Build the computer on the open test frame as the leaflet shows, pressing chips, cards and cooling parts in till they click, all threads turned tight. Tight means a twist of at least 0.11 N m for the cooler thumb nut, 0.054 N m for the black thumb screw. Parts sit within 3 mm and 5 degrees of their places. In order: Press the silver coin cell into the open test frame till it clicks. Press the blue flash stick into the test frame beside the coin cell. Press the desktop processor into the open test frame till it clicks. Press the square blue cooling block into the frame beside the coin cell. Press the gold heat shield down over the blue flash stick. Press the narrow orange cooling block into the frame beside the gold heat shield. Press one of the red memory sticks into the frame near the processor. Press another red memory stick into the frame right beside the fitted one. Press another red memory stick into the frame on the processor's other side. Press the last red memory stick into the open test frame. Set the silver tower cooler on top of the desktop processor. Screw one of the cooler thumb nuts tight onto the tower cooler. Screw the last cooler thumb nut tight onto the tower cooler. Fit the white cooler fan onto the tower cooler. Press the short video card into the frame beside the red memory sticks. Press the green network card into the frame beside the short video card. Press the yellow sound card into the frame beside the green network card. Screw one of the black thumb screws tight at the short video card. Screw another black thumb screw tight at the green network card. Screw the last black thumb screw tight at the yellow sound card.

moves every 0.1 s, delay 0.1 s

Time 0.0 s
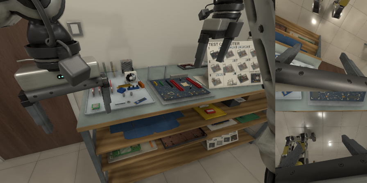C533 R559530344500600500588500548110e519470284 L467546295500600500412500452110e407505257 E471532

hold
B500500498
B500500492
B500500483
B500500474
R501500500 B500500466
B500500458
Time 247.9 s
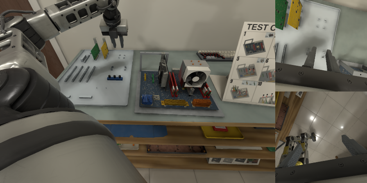C545 R627526200500600500569500428110e560465224 L472560398502593537600499496027e419526331 E546545

L457506530
L456506530
L456505530
L457505530
L459505530
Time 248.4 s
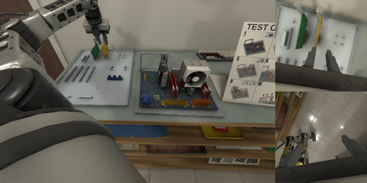C545 R627526200500600500569500428110e560465224 L451563412501593537600500496027e416527330 E546545

L462505527501499500500
L472504520
L482502514
L492500507
hold
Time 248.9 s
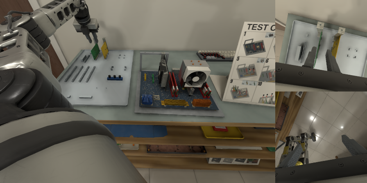C545 R627526200500600500569500428110e560465224 L433565425501593537600500497027e421526333 E546545

hold
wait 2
L500505500
L500510500
L500517500
L500521500
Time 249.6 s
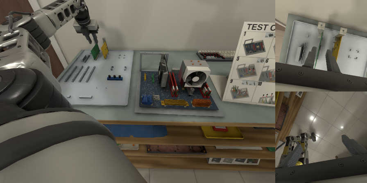C545 R627526200500600500569500428110e560465224 L433567425501593538600500497027e421526333 E546545

L500522500
L500520500
L500515500
L500509500
L500504500
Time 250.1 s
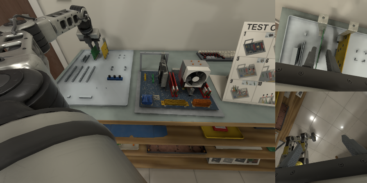C545 R627526200500600500569500428110e560465224 L433577425501593538600500497027e421528333 E546545

hold
hold
L500500500500500500473
hold
hold
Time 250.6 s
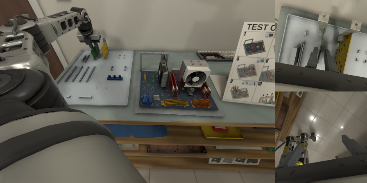C545 R627526200500600500569500428110e560465224 L433579425501593538600500497004e420528333 E546545

hold
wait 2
L500495500
L501489499
L503477497
L506465494
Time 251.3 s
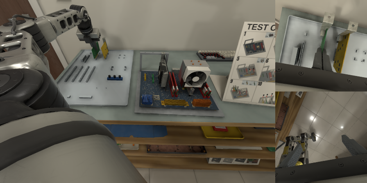C545 R627526200500600500569500428110e560465224 L433575424501593538600500497001e420528333 E546545

L511456490
L516453486
L521458481
L525468476
L532481470499501500500
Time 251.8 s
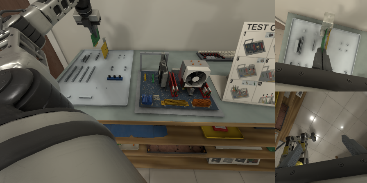C545 R627526200500600500569500428110e559465224 L441553417501593538600500497001e419526332 E546545

L538490466
L542496463
L542498463
L543499463
L545500464
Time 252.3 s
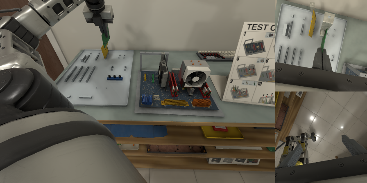C545 R627526200500600500569500428110e560465224 L461549399501593538600500497001e416526329 E546545

L546499464
L546499465500501500500
L546499466e518494511
L546499467e522491513
L547497469499501499500
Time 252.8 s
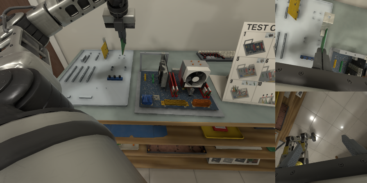C545 R627526200500600500569500428110e560465224 L485548380501592538600500496001e421525333 E546545

L547498470
L549499472
L548501475
L542508481
L533517487
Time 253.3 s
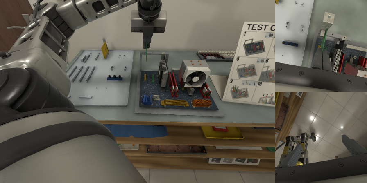C545 R627526200500600500569500428110e559465224 L508548367502593537600500495001e439521341 E546545

L520529495
L509538501500501500500
L502542504e496511500
L500538504e494508499
L500527503
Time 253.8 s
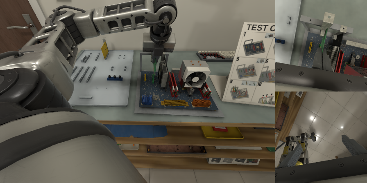C545 R627526200500600500569500428110e560466224 L518566364502593537600500494001e446525344 E546545

L500517501
L500507501
hold
hold
hold
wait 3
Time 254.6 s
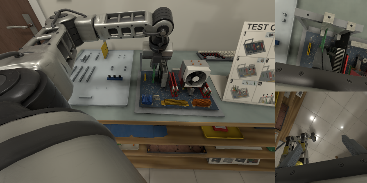C545 R627526200500600500569500428110e559465224 L518572365502593537600500494001e445526343 E546545

L500499500
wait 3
L500501500
L500503501
L500504501
L500505500
L500508500
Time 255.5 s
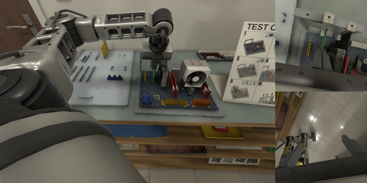C545 R627526200500600500569500428110e559465224 L518573365502593537600500494001e445527343 E546545

L500510500
L500509499
L500507500
L500508500
hold
hold
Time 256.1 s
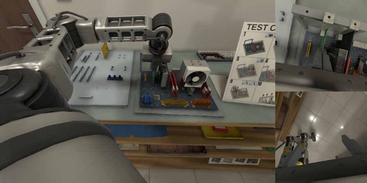C545 R627526200500600500569500428110e560465225 L518575366502593538600500494001e445528344 E546545

L499512500
L499515500
L499519500
L500523500
hold
hold
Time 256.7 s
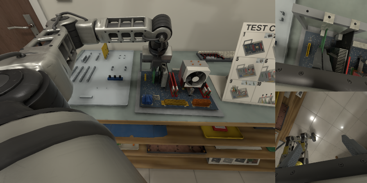C545 R627526200500600501569500428110e560465225 L518575366503592539600499495001e445528344 E546545

L500515499498500501500
L500508499
L500503499
L500499499
L500498499
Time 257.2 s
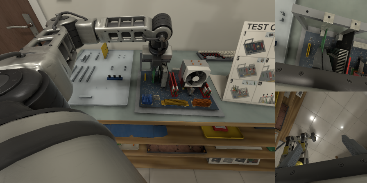C545 R627526200500600500569500428110e560465224 L518575366502592539600500495001e445528344 E546545

hold
hold
L500498499498500500513
hold
hold
hold
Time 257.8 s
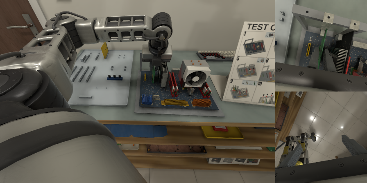C545 R627525200500600500569500428110e559465224 L518574365503593538600499494014e444528343 E546545

hold
hold
L500500500
L500499500
L500495500
L500490500
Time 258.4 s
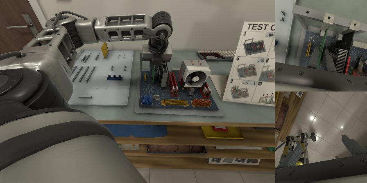C545 R627526200500600500569500428110e559465224 L518574365502593537600500494014e444527343 E546545

L500479500
L499470501
L493468506
L485472513
L473481524
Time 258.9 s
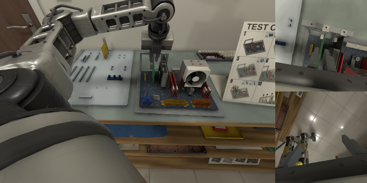C545 R627526200500600500569500428110e559465224 L516561367502593537600500494014e444524343 E546545

L463491532500499500514
L458497537
L457499538
L457501538
L457503537
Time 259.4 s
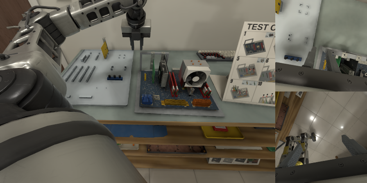C545 R627526200500600500569500428110e560465224 L496557385502593537600499495028e431525339 E546545

L457504537
L457504538
L457504538501499500500
L456504537
L457504537
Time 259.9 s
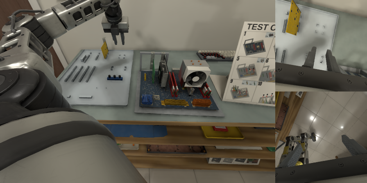C545 R627526200500600500569500428110e560465224 L473559405502593537600499496028e423526335 E546545

L457504538e504497502
L459504537e509495504
L462503533500499501500
L472502525
L483502516
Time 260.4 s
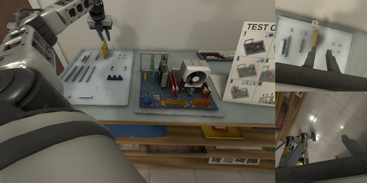C545 R627526200500600500569500428110e560465224 L451561423501593537600500497028e426525336 E546545

L492501508501500500500
L498500503
hold
hold
L501505500
L500511500
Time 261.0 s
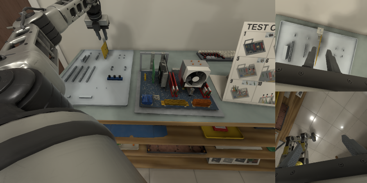C545 R627526200500600500569500428110e559465224 L448562426501593537600500497028e429525338 E546545

L500518500
L501522500
L501523500
L500522500
L500517500
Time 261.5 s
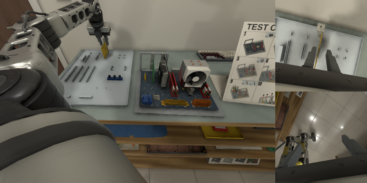C545 R627526200500600500569500428110e559465224 L448571426501593537600500497028e427527337 E546545

L500510500
L500504500
hold
hold
L500500500500500500472
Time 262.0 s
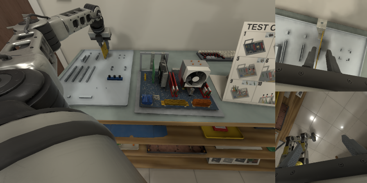C545 R627526200500600500569500428110e560465224 L448576426501593537600500497028e427528337 E546545

hold
hold
hold
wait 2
L500496500
L501491498
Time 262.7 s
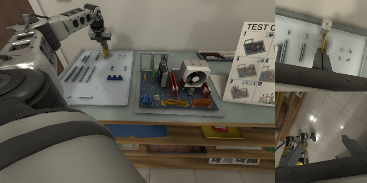C545 R627526200500600500569500428110e560465224 L448576426501593537600500497001e427528337 E546545

L506484492
L511480483500501500500
L518479473
L524481465
L529482460
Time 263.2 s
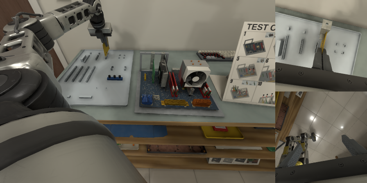C545 R627526200500600500569500428110e560465224 L452568420501593538600500496001e422527334 E546545

L531483459
L532483460
L534483461
L535482462
L536483463499501500500
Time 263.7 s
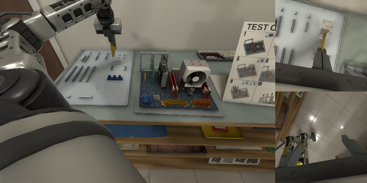C545 R627526200500600500569500428110e560465224 L468559399501592538600500496001e417527330 E546545

L538483464
L539483465
L539483466e521491512
L540483467e524488513
L541486469500501500500
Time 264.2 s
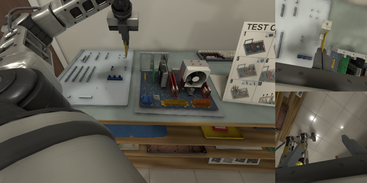C545 R627526200500600500569500428110e559465224 L488550380501593537600500496001e424525335 E546545

L540491471
L534503477
L526516484
L515530494
L506539501
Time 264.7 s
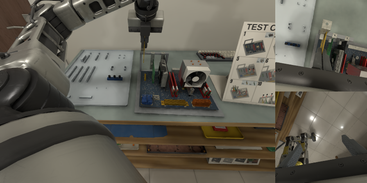C545 R627526200500600500569500428110e559465224 L507549366501593538600501495001e438521341 E546545

L501540504
L500536504
L500526503
L500516502
L500507500
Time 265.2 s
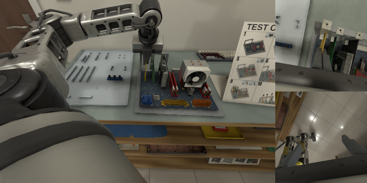C545 R627526200500600500569500428110e560465224 L508567367502593537600500495001e436527341 E546545

L500502500
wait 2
L500501501
L500503502
L500504502
L500505501
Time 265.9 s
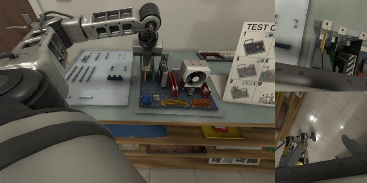C545 R627526200500600500569500428110e560465224 L508570368502593537600500495001e436527341 E546545

L500507500
L500509499
L500510500
L500507501
hold
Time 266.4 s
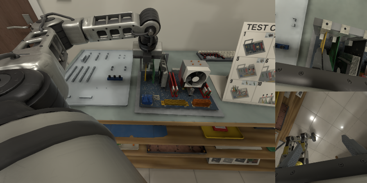C545 R627526200500600500569500428110e560465225 L509572368502593538600500495001e436528341 E546545

L500508501
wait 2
L500512501
L500515501
L500519501
L499523501499500500500
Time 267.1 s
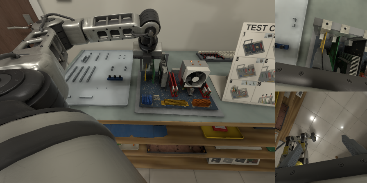C545 R627526200500600501569500428110e560465225 L509573369502592538600500495001e436528342 E546545

hold
hold
L500515501
L500508500
L500503500
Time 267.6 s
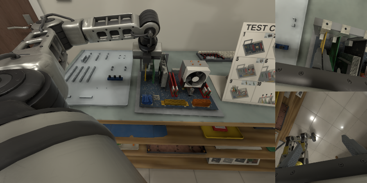C545 R627526200500600501569500428110e560465225 L509573369502592539600500495001e436529341 E546545

L500499500
L500498500
hold
hold
L500498500499500500513
hold
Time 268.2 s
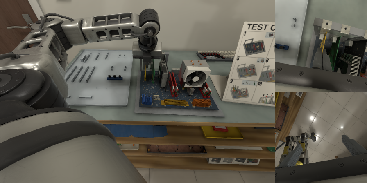C545 R627526200500600500569500428110e559465224 L508573368502592539600500495001e436528341 E546545

hold
hold
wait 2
L500500500
hold
L500496500
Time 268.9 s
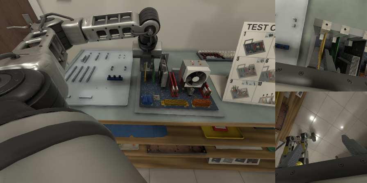C545 R627526200500600500569500428110e560465224 L508572368502593538600500495014e436528341 E546545

L500490500
L498482500499498499500
L495478499498494498500e498492499
L486481499495486495500e492492496
L477490498491477492510
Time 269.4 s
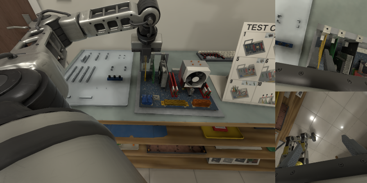C545 R627526200500600500569500428110e560465224 L507565368502593536600498501014e436527341 E546545

L469502498489469491500
L465511497488464491500
L463518496487461493500
L463521496487461494500
L465521497488462496500
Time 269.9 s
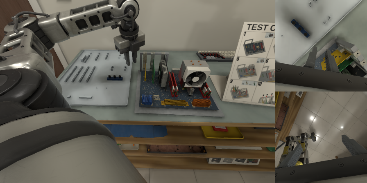C545 R627526200500600500569500428110e560465224 L490568366501599516579490560024e424527335 E546545

L467520497489465497500
L475515498491473499500
L484510498494483500500
L493505499497492500500
hold
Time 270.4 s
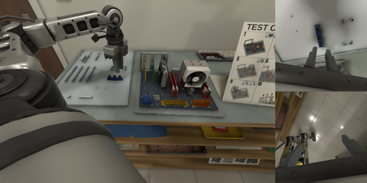C545 R627526200500600500569500428110e560465224 L476576365500600500541500591024e415528329 E546545

L500500500
hold
L500500500
L500503500
L500508500
L500514500
L500517500
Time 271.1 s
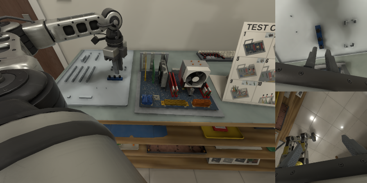C545 R627526200500600500569500428110e560465224 L476579365500600500541500591024e414528328 E546545

L500517500500499500500
L500514500
L500510499
L500506500
L500503500
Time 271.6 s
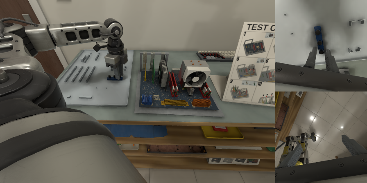C545 R627526200500600500569500428110e560465224 L476586365500600500540500592024e414528328 E546545

hold
hold
L500500500500500500484
hold
hold
hold
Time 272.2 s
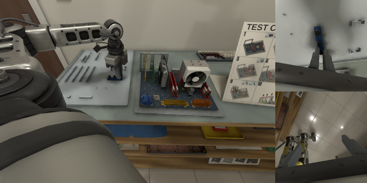C545 R627526200500600500569500428110e560465224 L476586365500600500540500592011e414528328 E546545

hold
hold
L500495500
L500490500
L502482501
L506475502500499500500
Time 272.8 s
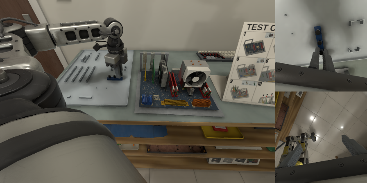C545 R627526200500600500569500428110e560465224 L476584365500600500540500592011e414528328 E546545

L515470504500496500500
L524469507500494501500
L532468510500492501500
Re500500499 L538468512500490500500e537492522
L540468512500489500500
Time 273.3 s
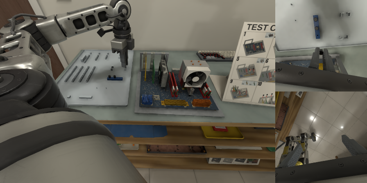C545 R627526200500600500569500428110e560465224 L486569368500600500533500595011e423528335 E546545

L540469513501489500500
L543476513501489500500
L545483514500488500500
L548491515500487500500
L549497515500487500500
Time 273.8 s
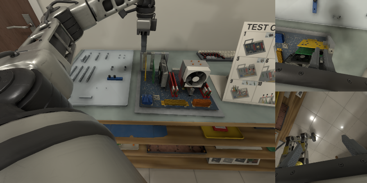C545 R627526200500600500569500428110e559465224 L508555375500600500512500599011e447522344 E546545

L545502514501488500500
L537505512501490500500
L524507508501494499500
L512507504501497499500
L503505502
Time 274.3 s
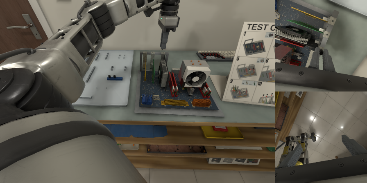C545 R627526200500600500569500428110e559465224 L529555381500600500493500600011e470520345 E546545

hold
hold
hold
L500501500
L500503500
L500506499
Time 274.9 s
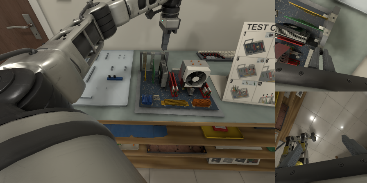C545 R627526200500600500569500428110e559465224 L530557382500600500492500600011e470520345 E546545

L500507499
L500506500
L500504500
hold
hold
